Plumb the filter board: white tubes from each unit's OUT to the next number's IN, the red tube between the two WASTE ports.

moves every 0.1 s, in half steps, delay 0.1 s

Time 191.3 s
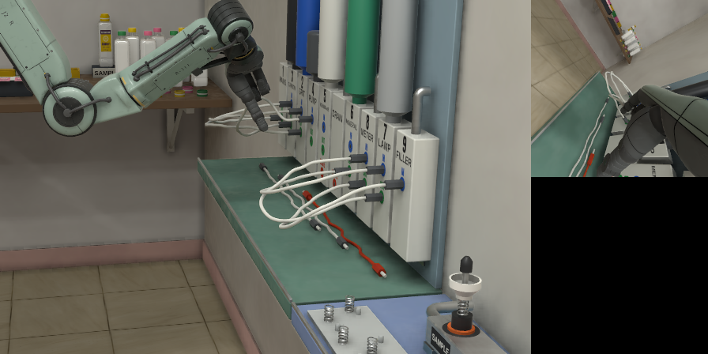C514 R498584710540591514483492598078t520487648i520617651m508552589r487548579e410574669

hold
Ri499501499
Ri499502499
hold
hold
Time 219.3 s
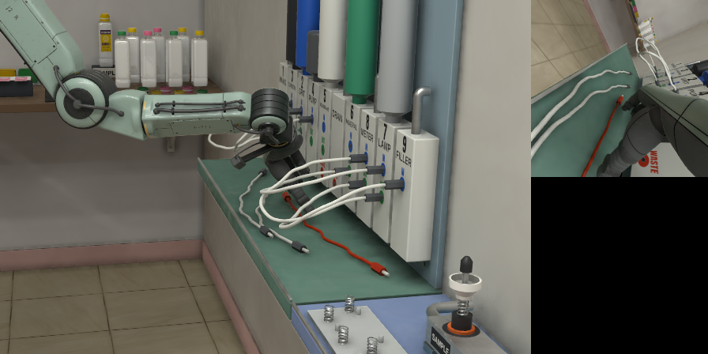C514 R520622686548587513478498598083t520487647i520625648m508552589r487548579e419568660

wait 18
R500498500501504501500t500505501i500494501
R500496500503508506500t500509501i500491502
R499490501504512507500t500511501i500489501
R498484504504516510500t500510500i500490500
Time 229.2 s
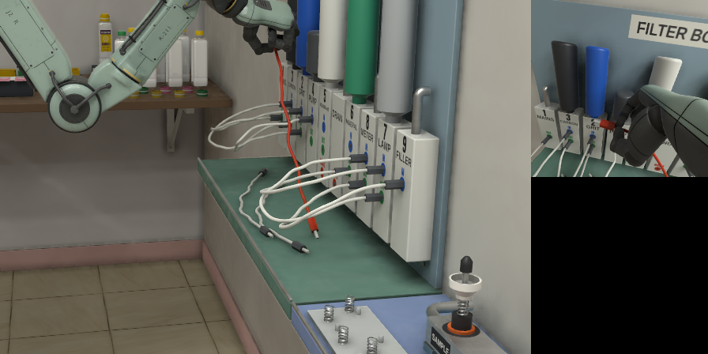C514 R506546726519583552597476504000t523544629i526564632m508554576r487552568e411572678

R459466514507530499500
R451506492510542502500
R448536472511548506500
R450552462510550507500
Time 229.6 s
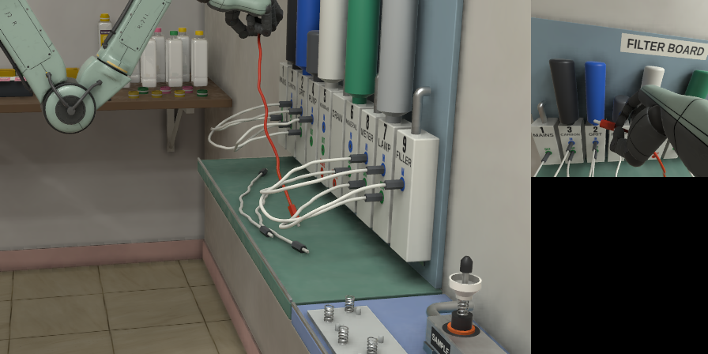C514 R497547725531580550595478476000t523544629i526564632m508554576r487552568e400578681

R454556458510552507500
R463562458510552507500
R474570458508550509500
R496582457507548510500
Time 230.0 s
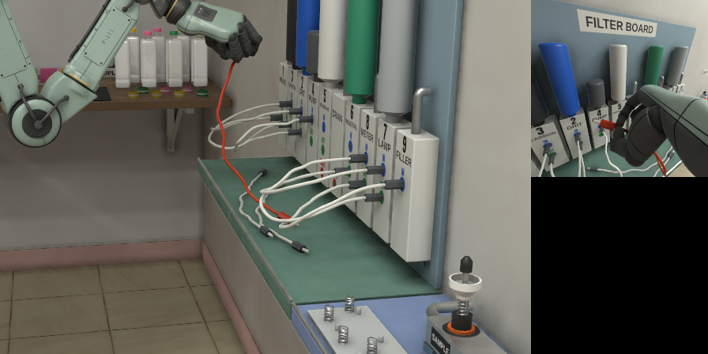C514 R489562714546579541576487437000t523544629i526564632m508554576r487552568e384583679

R515592458507546510500
R531596460504544510500
R539594463503540509500
R542594466503538509500
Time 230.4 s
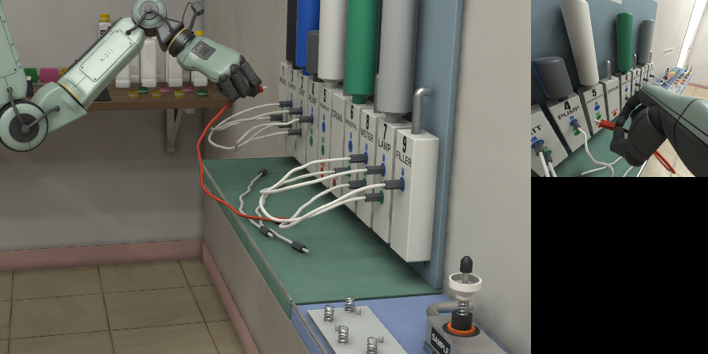C514 R495580706552580530556494417000t523544629i526564632m508554576r487552568e381584678

R542592469501538510500
R544588477501538513500
R546584487501536513500
R544576497498530513500
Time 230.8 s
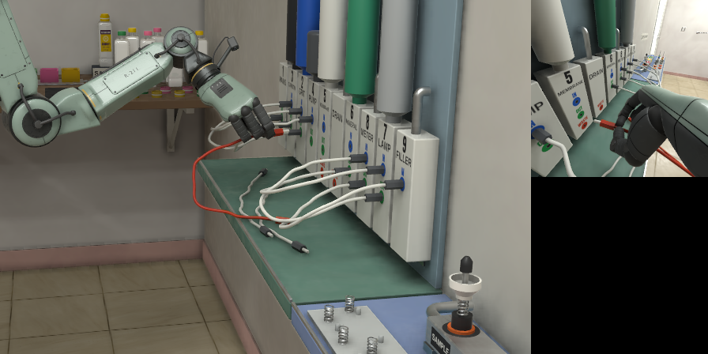C514 R506602700551585515528500404000t523544629i526564632m508554576r487552568e390581682

R542568504498526513500
R539560507498524513500
R535552508498520510500
R527534508500512506500
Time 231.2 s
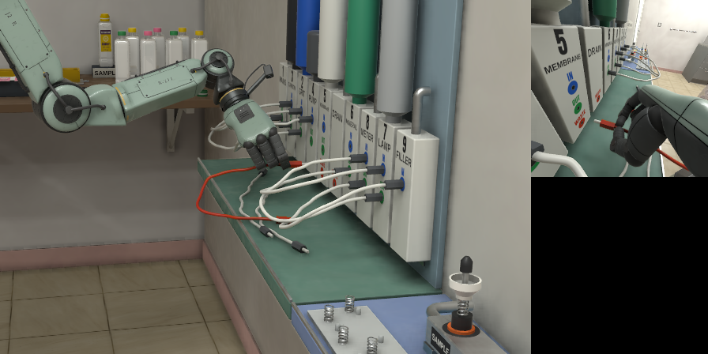C514 R515615701546589505512500401000t523544629i526564632m508554576r487552568e403575689

R515516505
R506504500t500508496
Rt500506497i500494496
Rt499504498i499495497
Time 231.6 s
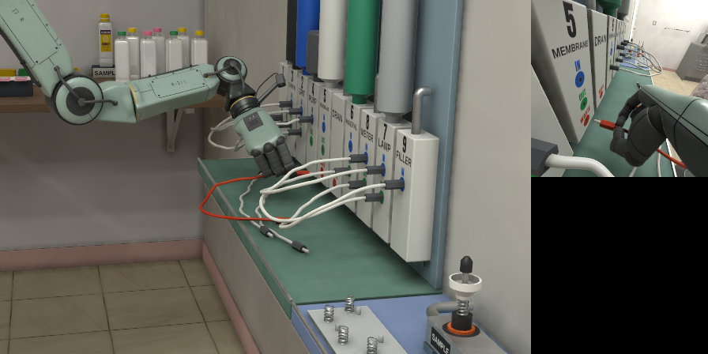C514 R516616701546589505511500401000t523544629i526564632m508554576r487552568e406573690

Ri500495497m500499501r500499501
Rm500499502r500499502
R500500500
hold
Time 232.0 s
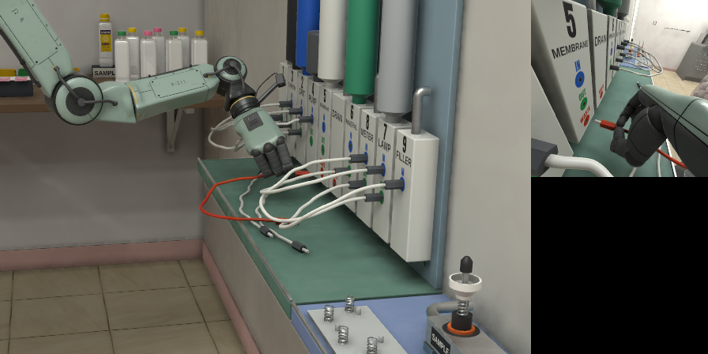C514 R516616702545589505511500401000t523544629i525564632m508553578r487551569e406573690

Rm500500501
hold
R503500500500498500500
R503500500500494497500
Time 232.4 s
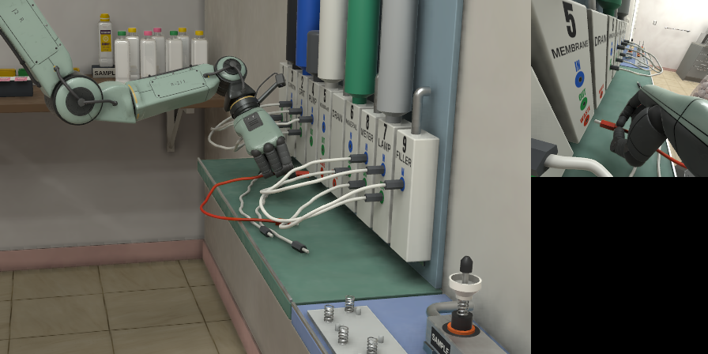C514 R516616702546589506513500401000t523544629i525564632m508553578r487551570e406573690

R507500499502490493500
R513500499502484490500
R516500502502486493500
R516502502502494496500t500505498
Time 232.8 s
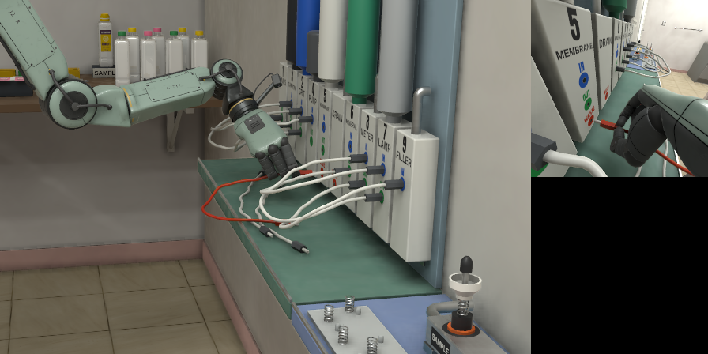C514 R519616702549586511521500402000t523544629i525564632m508553578r487551570e403575688

R520500503
R521500505
R524500505500498500500
R528498506t500506497i501494497
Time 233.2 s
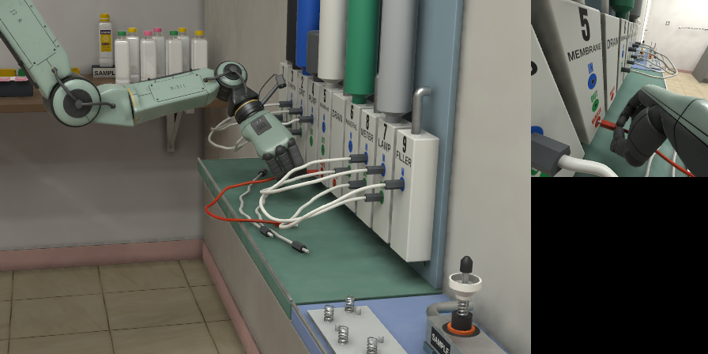C514 R523616703549586512522500402000t523544629i525564631m508553578r487551570e406573689

R528496506i501493496m500500499r500500499
R534496509t500507497m500501498
R529502508i501492496r500501498
R531498509t500508497
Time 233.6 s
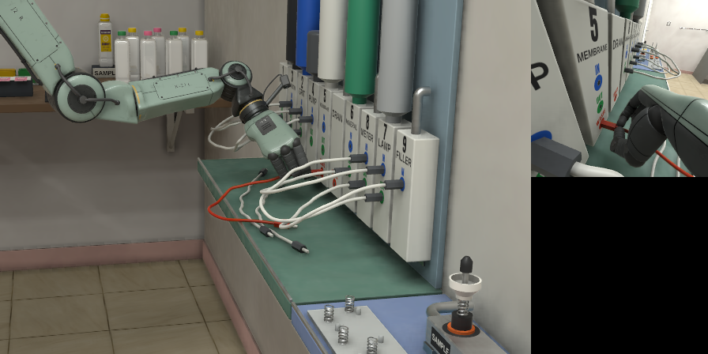C514 R524616703549586511522500402000t523544628i525564630m508554577r487552568e408572689

R534498509i502491496m500500499
hold
hold
R517496506
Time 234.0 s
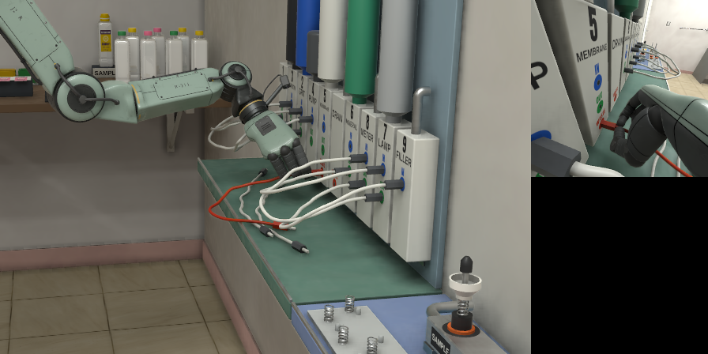C514 R524616703550586511522500402000t523544628i526564631m508554576r487552567e408572689

R503496503t499505498i500496498m500499503r500499503
R501498501t499498499i499505499m500499507r500497507
R501500501t499494500i498511500m500499512r500499508
R500498500t500493500i499511500r500499507
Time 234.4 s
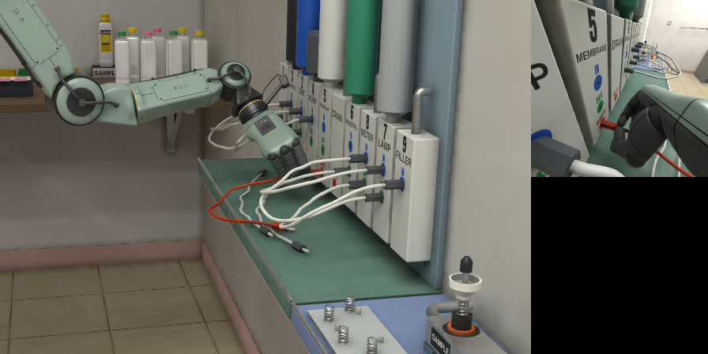C514 R524616703550586512523500403000t522542628i525569630m508553584r487550574e407573689

Rt500495501i499508501m499500506r500499506
Ri500502500
Rm500500501
hold
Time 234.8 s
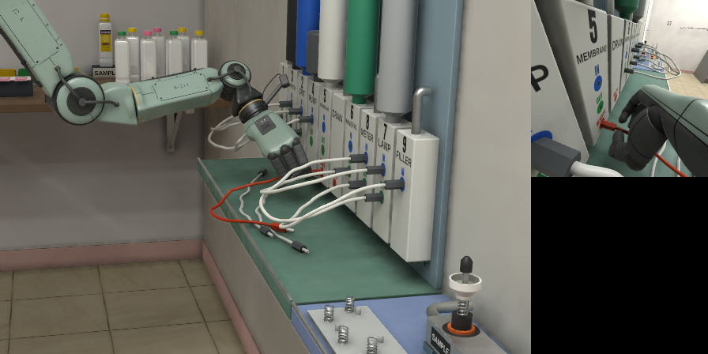C514 R524616703550586512523501403008t522537629i524576631m508552589r487549580e407573689

Rt500501500
Rt500501500
hold
Rt500498500i499502500
R500496500t500496500i499503500
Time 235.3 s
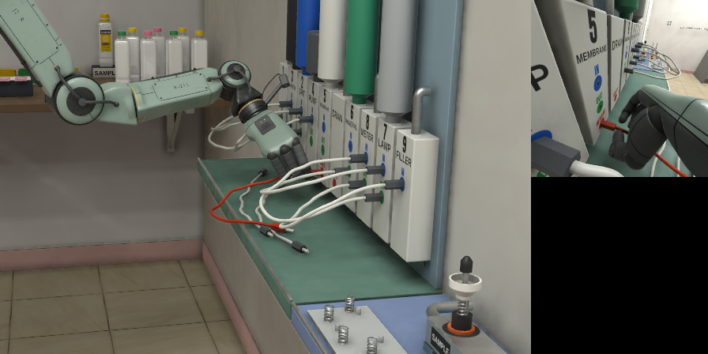C514 R524616703550586512523501403008t522537629i524576631m508552589r487549580e407573689

R497488500500502500500
R493472496500504500500
R485462487500510503500
R473470457501522507500
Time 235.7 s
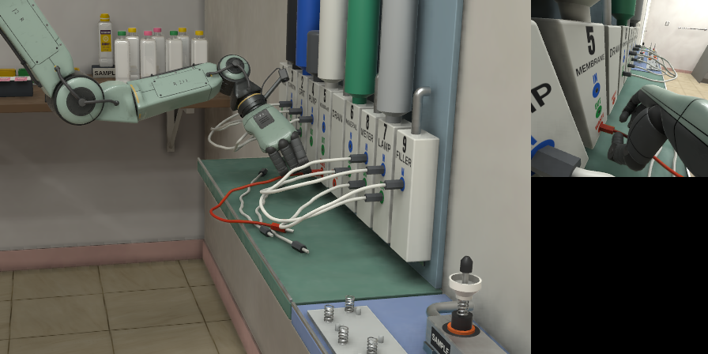C514 R522611702549586510519501402012t522534629i523579631m508553589r487549580e407573689

R464486427504534510500
R459510410504540513500
R457526405503542511500
R456536410501542513500
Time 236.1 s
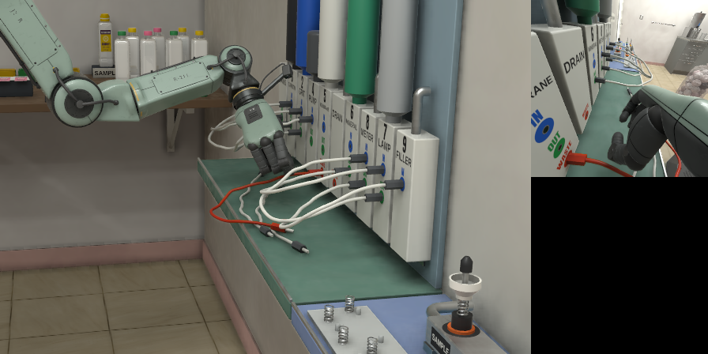C514 R513612683544590500491504400012t522534629i523579631m508553589r487549580e407574685

R456540412500542514500
R470532410500538514500
R488522412500532517500
R499520432501524516500
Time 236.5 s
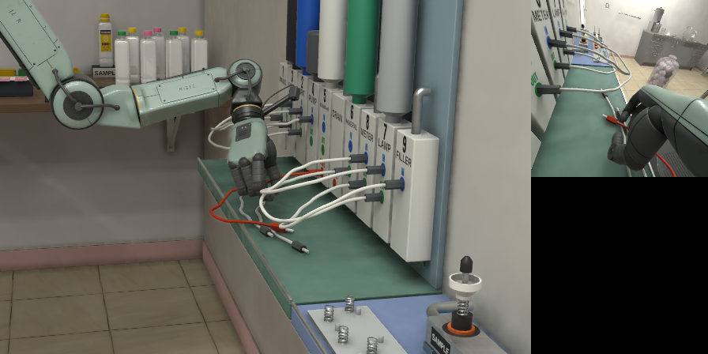C514 R506619664533594489464502407012t522534629i523579631m508553589r487549580e412572680

R503522459500518511500
R502516482500510506500
R502510496
hold
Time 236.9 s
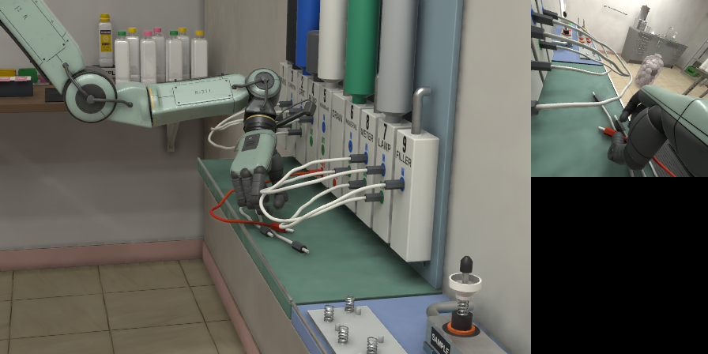C514 R506623658527596487456501410013t522534629i523579631m508553589r487549580e417569678

hold
R500500500
hold
hold
R504504499
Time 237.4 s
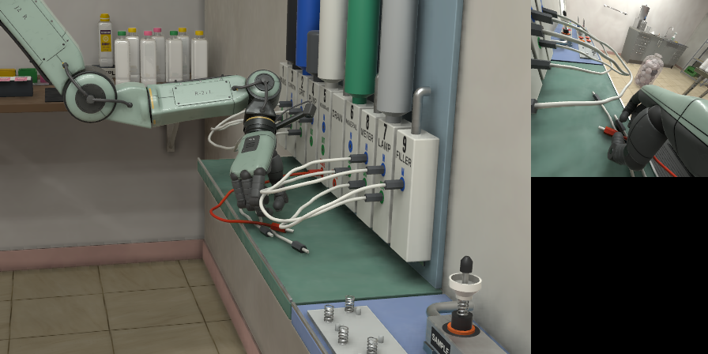C514 R506623658527595487456501410013t522534629i523579631m508553589r487549580e417569678

R509510495
R514516492
R519524491500498500500
R511526495
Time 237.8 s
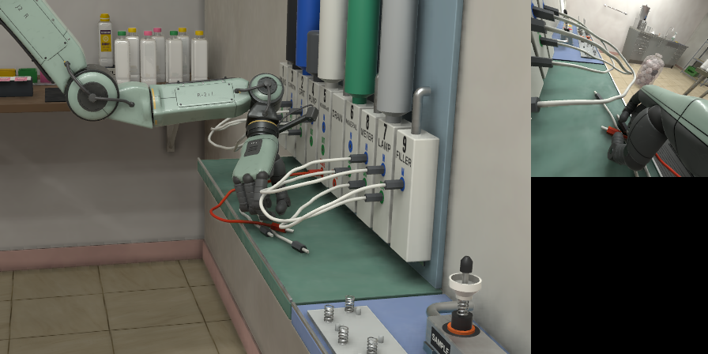C514 R509626657527595487456500410013t522534629i523579631m508553589r487549580e419567678

R496524501
R483514508
R476504512
R473504512
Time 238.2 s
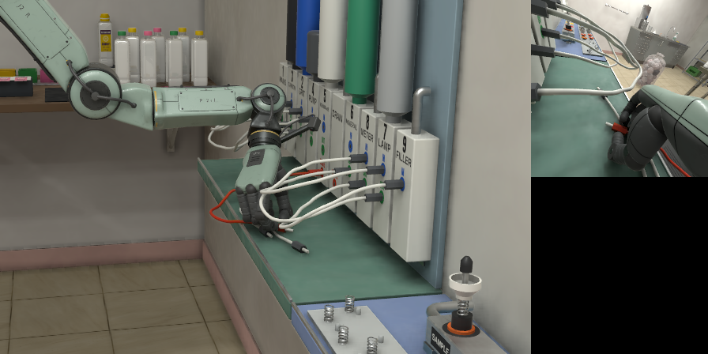C514 R507629658527595487457500410012t522534629i523578630m508553589r487549580e417569678

R477504511
R483504508
R490504507i500501501
hold
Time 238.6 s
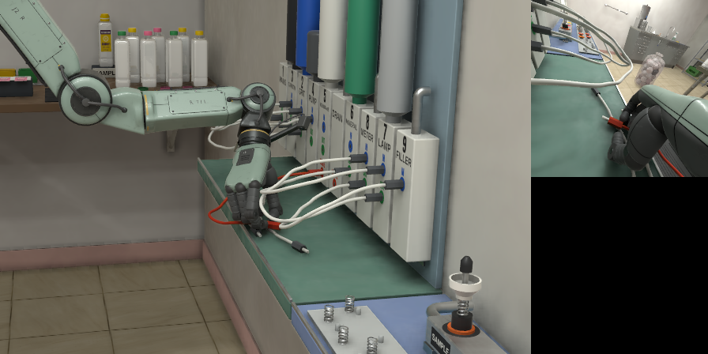C514 R504629659527595487457500410012t522534629i523578630m508553589r487549580e414571678

hold
R497504500i499501501
hold
Rt500502500i500499501
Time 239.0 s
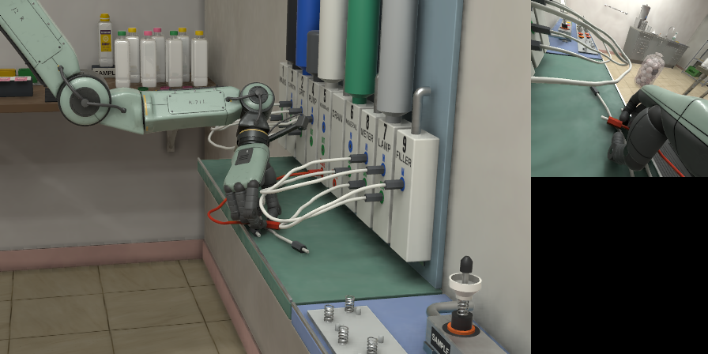C514 R503629659527595487457500410012t522534629i523578630m508553589r487549580e414571678

R497508500t500505500i500495500
R499510501
Ri500495500
Ri500496501
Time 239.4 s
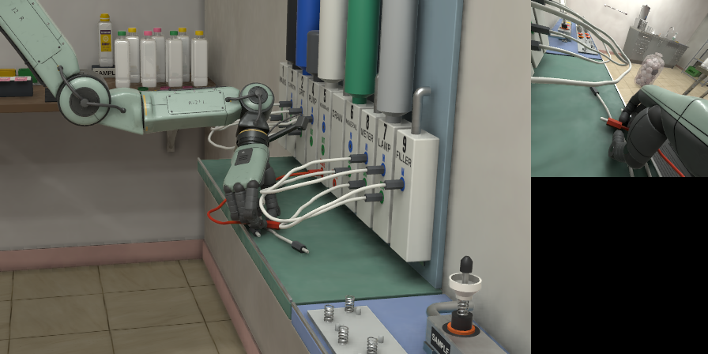C514 R503629659527595487457500410005t522538629i524574630m508553589r487549580e414571679

Rt500501500i500496501
Rt500502500i501495500
Rt500503500i501494500
Rt500504500i501495500
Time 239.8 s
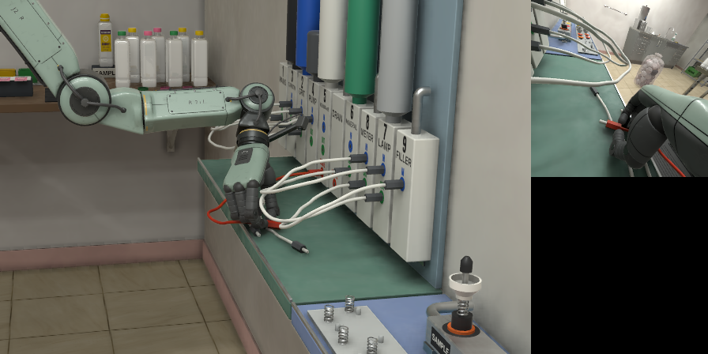C514 R503629659527595487457500410002t522540629i525570631m508553589r487549580e414571679

R499510501t500501499i500500499
Rt501503498i500498498m500500498r500500498
Rt501505497i500496498m500499496r500500496
R497508500i500495498
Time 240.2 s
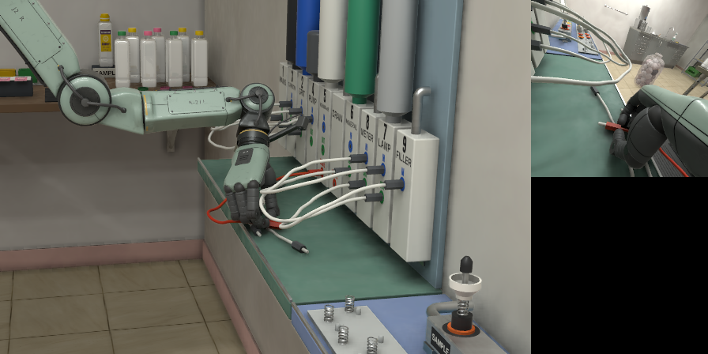C514 R504629659527595487457500410001t522541629i525569630m508553588r487549579e414571679

R499500501t500506497i500494497m500500496r500500496
R499492501t500507497i501493497m500500496r500500497
R499480501m500500496r500500497
R500474500t500504498i501495497m500500496r500501497
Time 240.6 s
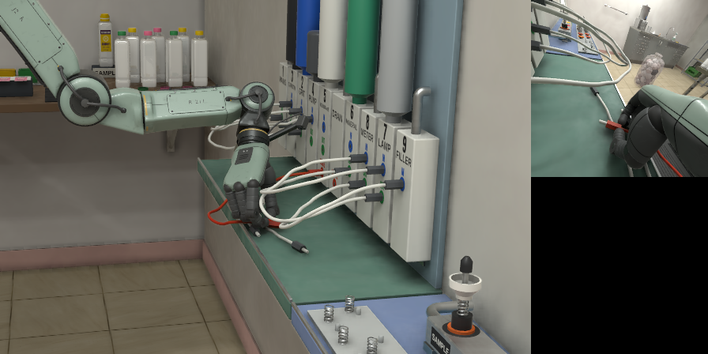C514 R503628659527596487457500410000t522542628i524569631m508552583r487549574e413571678

R500482500t500502499i501496498m500500496r500501497
R500492500m500501497r500501497
Rr500501498
Rm500501500
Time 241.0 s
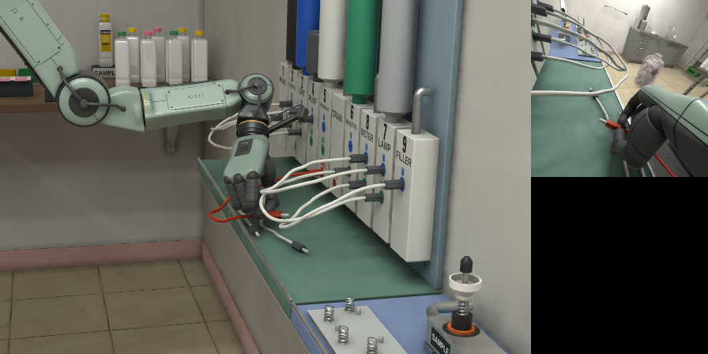C514 R503625659527595488457501410000t522541628i525569631m508553578r487550570e413571678

hold
R503502503499498499500
R508504506497494497500
R517506515497488494500
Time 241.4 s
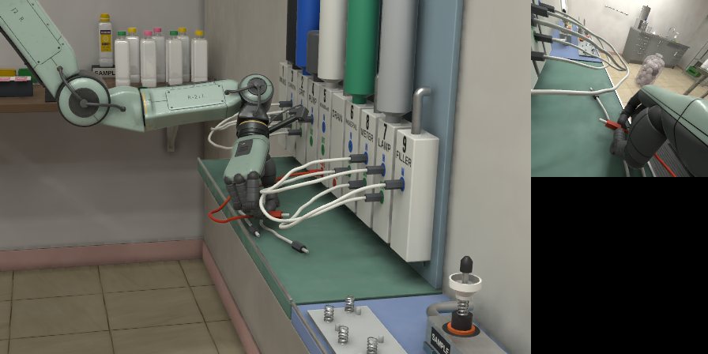C514 R505625660529595487460500408001t522541628i525569631m508553578r487551569e413571679

R524508519497484491500
R529512522496482490500
R530516523496480490500
R524516516499486493500t500503499
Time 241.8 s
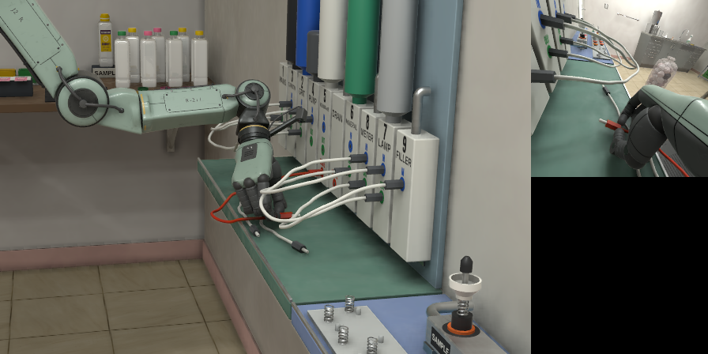C514 R511628665536593489471500404001t522541628i525569631m508553578r487551569e412572680

R513516505t501504499i501495498m500500499
R506512500t500503499m500501498r500501499
R501508499i500497498m500500499
Ri500497498r499500500
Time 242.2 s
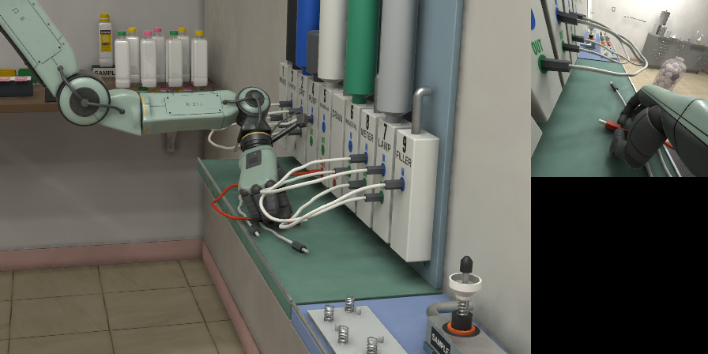C514 R512631665537592490473500404001t522541629i524568631m508554577r487551569e412571681

Rm500500501r500499501
Rm500500501
hold
Rt500502499
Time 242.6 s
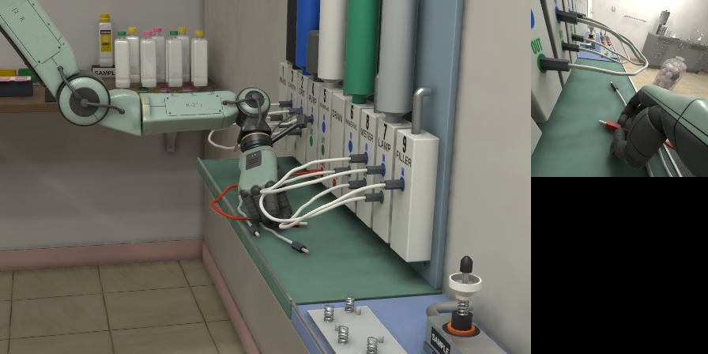C514 R512631665537592490473500404001t522541629i524569631m508553578r487550569e412571681

Rt500501500i500499500
Rt500499500i500501500
hold
Rt500499500i500501500
Rt500498500i500502500
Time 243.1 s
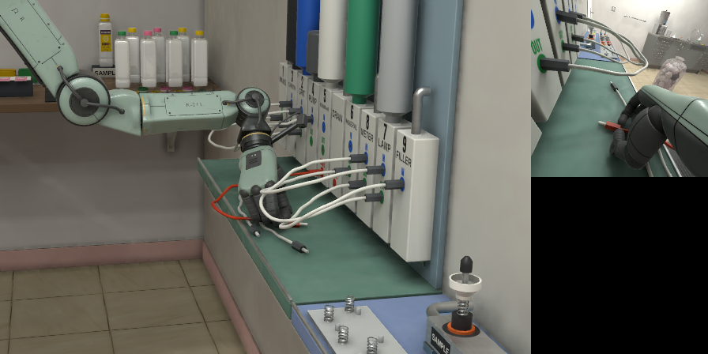C514 R512631665537592490473500404002t522540629i524570631m508554578r487550569e412571681

Rt500496500i499504500
Rt500495500i499508500m500499503r500499503
Rt500497500i499505500m500499506r500499506
Rt500499500m500500507r500499507
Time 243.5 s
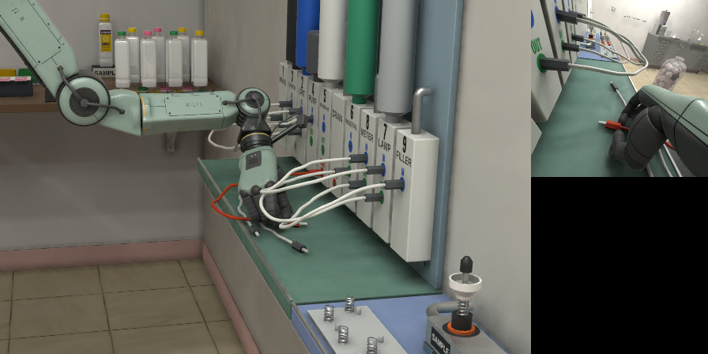C514 R512631665537592490473500404009t522536629i523576631m508553580r487550571e412571681

Rt500501500m500500507r500499506
Rm500500505
Rr500500502
R496500501
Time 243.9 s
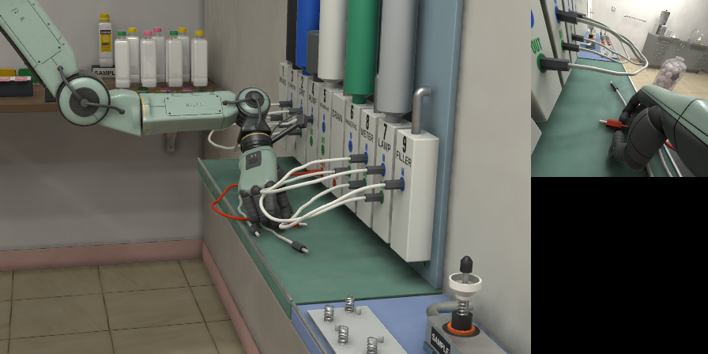C514 R512631665537592490473500404009t522536628i523577631m508552588r487548578e412571681

R489500503m500500501r500500501
R484500504
R487498504
R491500503
